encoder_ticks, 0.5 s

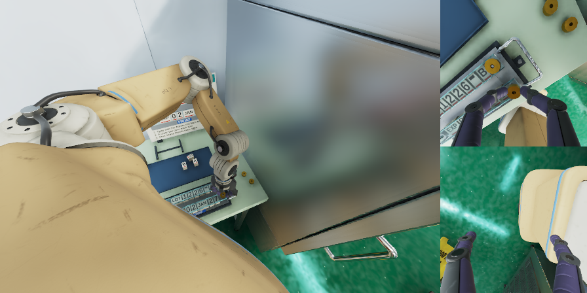R joints 9 21 -124 46 4 -23 30, -3 -304 597, 0 0 -100, 0 100 0, 126, tips 0 -74 146, 0 74 147. L joints 85 23 -126 119 -58 -23 -59, 254 210 915, 0 1 -100, 49 -87 0, 20, tips 0 19 146, 0 -17 147. Torso joints 655. Base. Head 43 50. Camera 70 53 1520, 46 44 -77, 68 -73 0
2150,2289,637,2566,2099,1786,2386,126,0,-74,146,0,74,147,3013,2311,609,3406,1391,1791,1376,20,0,19,146,0,-17,147,655,0,0,2048,2540,2621

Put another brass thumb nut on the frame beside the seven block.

2149,2289,637,2564,2099,1787,2386,126,0,-74,146,0,74,147,3009,2318,610,3404,1400,1792,613,4,0,9,142,0,-3,141,656,0,0,2048,2539,2621
